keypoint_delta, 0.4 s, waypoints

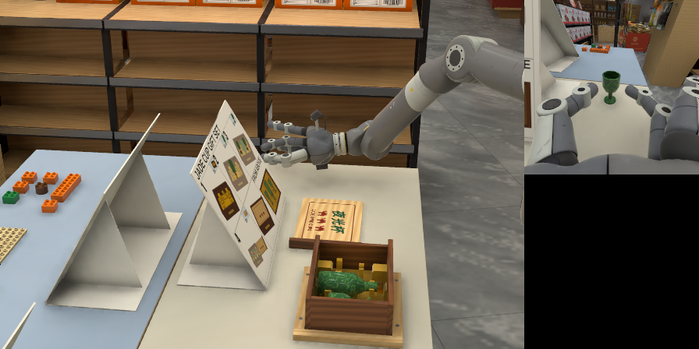R 9 871 1970, -99 14 4, 4 0 100, 47, tips 0 -36 175, 30 121 160, 0 34 178, -30 123 159. Camera 951, 0 43 90, 100 1 0

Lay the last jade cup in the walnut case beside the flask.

R451524501501501496501501505t500497500i500504496m500502500r500502498
